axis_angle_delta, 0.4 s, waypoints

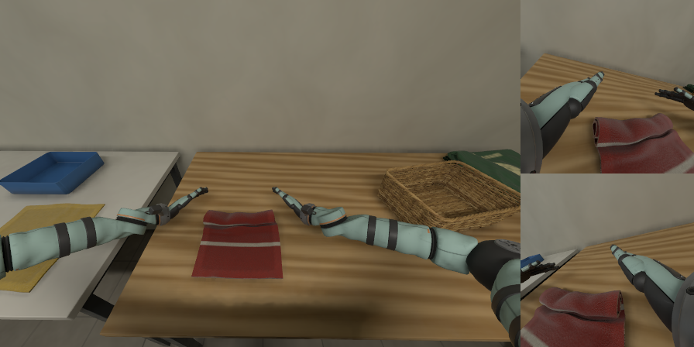R 555 -36 72, 0 91 -42, 100 -1 -2, 25, tips 47 87 62, 23 121 81, 4 129 86. L 554 185 73, 0 -91 -42, -100 -1 3, 25, tips 47 -87 63, 22 -121 81, 4 -128 86. Base. Head 0 30. Camera 172 1 543, 77 0 -64, 0 -100 0

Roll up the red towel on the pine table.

right position: 0.0 0.0 0.0; gripper: 2.5; thumb: 0.1 0.0 0.0; index: 0.0 0.0 0.0; middle: 0.0 0.0 0.0
left position: 0.0 0.0 0.0; gripper: 7.6; thumb: -1.9 8.7 4.2; index: -0.5 3.1 2.3; middle: 0.0 3.2 1.8
base: 0.0 0.0 0.0
head: 0.0 0.1
